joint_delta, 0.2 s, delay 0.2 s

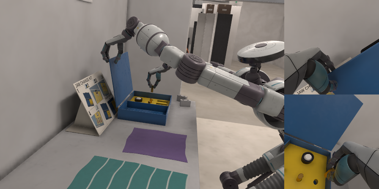R joints 127 84 -80 119 59 -80 61, 681 -506 135, 6 -4 -100, 89 -44 8, 6, tips 21 44 153, 34 69 153, 9 72 154. L joints 142 0 -75 50 66 -79 39, 961 -165 358, 9 -1 -100, -98 18 -9, 28, tips 21 -34 153, 34 -83 154, 9 -83 155. Torso joints 293. Base. Camera 796 1386 598, -2 -96 -27, -100 0 8

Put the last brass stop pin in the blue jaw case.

R459506487529470531534494t500514495i498495498m499492496 L500502500505498501503501t500500500m500500500 B500500500
